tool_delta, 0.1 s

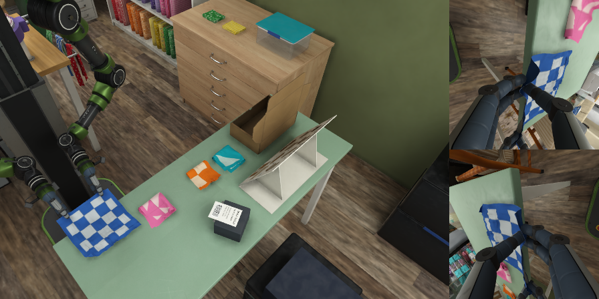R -598 1157 620, 47 80 -38, -56 60 58, 0, tips 0 -5 146, 12 4 147, -12 4 147. L -489 1155 725, 37 80 -47, 56 -60 -57, 0, tips 0 5 146, 12 -5 148, -12 -5 148. Base. Camera 1204, 2 77 64, 100 -2 0

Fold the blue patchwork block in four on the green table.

R501488496494501501501t500515493i500488495m500488495 L501512496507501500500t500485493i500515493m500512494 B500500500
